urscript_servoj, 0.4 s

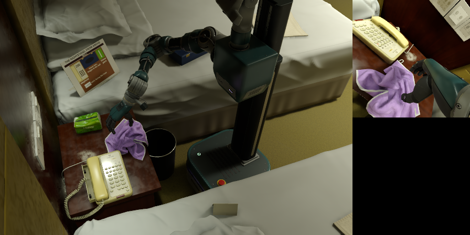R joints 42 57 -57 118 34 -72 57, 517 -186 93, 0 0 -100, 100 -1 0, 70, tips 15 4 124, 21 89 125, 4 90 125, -12 90 121, -27 89 109. Torso joints 440. Base. Camera 791 814 1212, -34 -60 -72, -87 49 -1
servoj([0.7356, 0.9926, -0.9879, 2.0530, 0.5916, -1.2510, 0.9934])
rq_move(69)
set_thumb([0.015, 0.004, 0.124])
set_index([0.021, 0.089, 0.125])
set_middle([0.004, 0.090, 0.125])
set_ring([-0.012, 0.090, 0.121])
set_little([-0.027, 0.089, 0.109])
set_torso([0.440])
set_base([0.000, 0.000, 0.0000])

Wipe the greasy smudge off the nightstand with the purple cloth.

servoj([0.6464, 0.9500, -1.0225, 1.9604, 0.4803, -1.1430, 1.0114])
rq_move(70)
set_little([-0.028, 0.092, 0.108])
